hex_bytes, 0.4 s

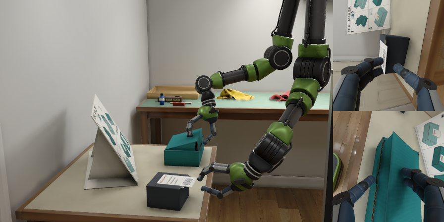R 121 492 1625, -42 75 -50, -87 -50 -2, 54, tips 0 -36 145, 12 33 147, -12 38 147. L 107 506 1181, -92 26 28, 25 97 -7, 20, tips 0 19 145, 12 -18 146, -12 -18 146. Base. Camera 583, -1 23 97, 100 2 0

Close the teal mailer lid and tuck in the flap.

7CD79E86DA6688E9A799D8008128008008008008007F17F47FF804806800800800D6A800800800800800800800800800800800800
